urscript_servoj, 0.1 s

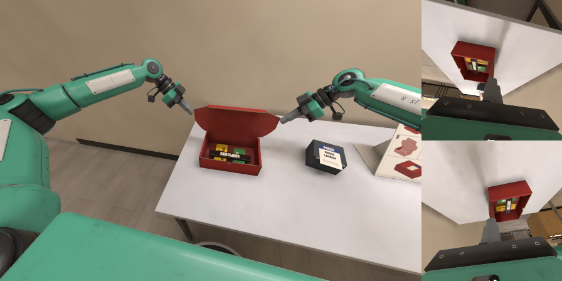R joints 99 49 -96 90 -51 66 -58, 637 -175 192, -2 65 -76, -100 -3 0, 0. L joints 93 54 -88 94 123 -68 127, 625 211 188, 2 -64 -77, 100 4 0, 0. Torso joints 509. Base. Camera 135 17 541, 68 15 -72, 21 -98 0
servoj([1.7255, 0.8528, -1.6827, 1.5766, -0.8921, 1.1499, -1.0075]) # right
rq_move(255) # right
servoj([1.6208, 0.9500, -1.5324, 1.6403, 2.1402, -1.1953, 2.2149]) # left
rq_move(255) # left
set_torso([0.509])
set_base([0.000, 0.000, 0.0000])

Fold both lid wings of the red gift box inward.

servoj([1.7246, 0.8661, -1.6820, 1.6296, -0.8988, 1.1235, -0.9819]) # right
servoj([1.6163, 0.9621, -1.5306, 1.6925, 2.1355, -1.1715, 2.2393]) # left
